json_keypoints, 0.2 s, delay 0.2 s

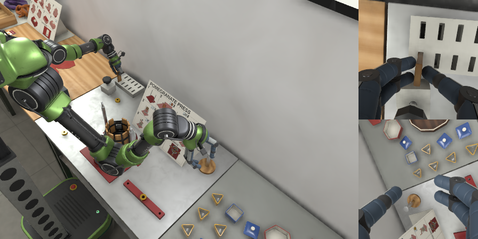R 354 -713 477, 14 -36 -92, -88 38 -28, 42, tips 0 -30 145, 12 29 147, -12 29 146. L 732 219 106, 17 6 -98, -4 -100 -7, 8, tips 0 13 145, 12 -11 147, -12 -12 146. Base. Camera -144 -953 1291, 53 39 -75, 65 -76 6
{"right": {"points": [336.8, -670.2, 588.1, 381.2, -724.7, 486.1, 326.5, -701.4, 468.6], "thumb": [0.0, -30.3, 145.3], "index": [11.5, 29.0, 146.7], "middle": [-11.5, 28.5, 146.4]}, "left": {"points": [710.8, 211.6, 224.1, 731.1, 204.7, 105.2, 732.3, 232.5, 107.1], "thumb": [0.0, 13.2, 145.1], "index": [11.5, -11.4, 146.7], "middle": [-11.5, -11.9, 146.4]}, "base": [0.0, 0.0, 0.000]}

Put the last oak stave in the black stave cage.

{"right": {"points": [336.7, -670.2, 588.1, 381.2, -724.8, 486.1, 326.3, -701.4, 468.6], "thumb": [0.0, -30.6, 145.3], "index": [11.5, 28.6, 146.5], "middle": [-11.5, 28.9, 146.5]}, "left": {"points": [711.3, 211.9, 223.5, 731.8, 208.7, 104.9, 732.7, 228.9, 106.3], "thumb": [0.0, 6.1, 143.1], "index": [11.5, -6.1, 145.2], "middle": [-11.5, -7.6, 144.8]}, "base": [-0.1, 0.0, 0.000]}
